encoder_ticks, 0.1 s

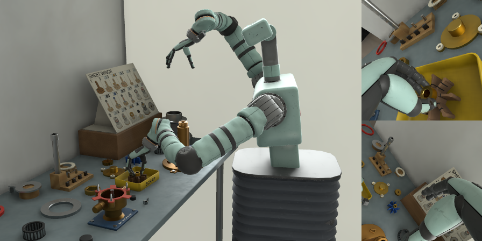R joints 147 49 -87 100 -107 104 -131, 404 0 442, 0 0 -100, 100 0 0, 81, tips 13 -10 103, 18 89 104, 3 90 105. L joints 56 44 -50 104 66 -114 117, 548 173 45, 0 0 -100, -93 -37 0, 17, tips 13 -24 104, 18 -55 105, 4 -52 105. Torso joints 241. Base. Camera 64 1647 667, 20 -95 -26, -98 -20 -1
3725,2609,1061,3187,832,3231,555,81,13,-10,103,18,89,104,3,90,105,2688,2543,1483,3234,2800,749,3382,17,13,-24,104,18,-55,105,4,-52,105,241,0,0,2048

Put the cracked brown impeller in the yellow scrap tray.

3725,2609,1061,3187,832,3231,555,81,13,-10,103,18,89,104,3,90,105,2687,2543,1482,3233,2798,751,3381,20,13,-23,104,18,-57,105,4,-55,105,241,0,0,2048
